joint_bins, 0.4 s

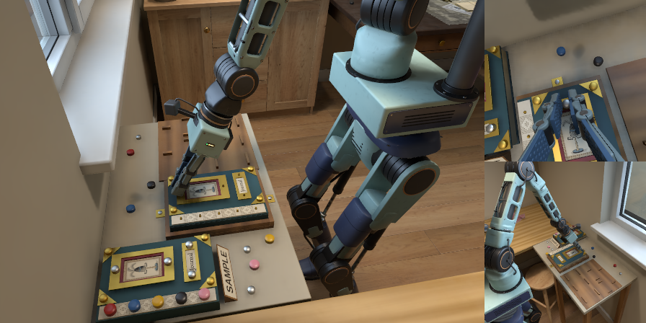R joints -33 39 -15 124 11 -8 14, 523 125 67, 46 -1 -89, -3 -100 0, 13. Torso joints 407. Base. Camera 509 729 632, -16 -75 -65, -98 21 0

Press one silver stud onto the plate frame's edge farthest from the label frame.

125 118 125 134 128 133 127 51 128 128 128 128
